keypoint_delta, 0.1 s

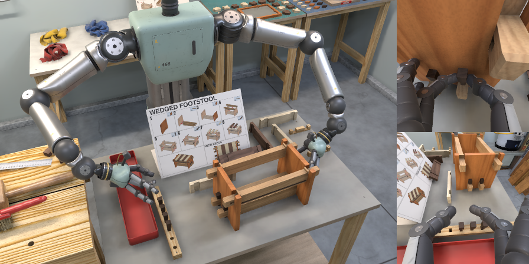R -199 950 867, 86 46 21, 29 -10 -95, 22, tips 0 -21 145, 23 101 131, 0 19 146, -23 102 129. L 360 1061 1019, -72 52 -46, -48 10 87, 10, tips 0 14 144, 23 -78 145, 0 -14 146, -23 -78 145. Base. Camera 1995, -2 65 76, 100 3 0

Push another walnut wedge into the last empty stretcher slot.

R500500500498500504501499496t500500500i500503497m500500500r500500500 L499513499502495491493497508t500473485i500500500m500543470r500500500 B500500500
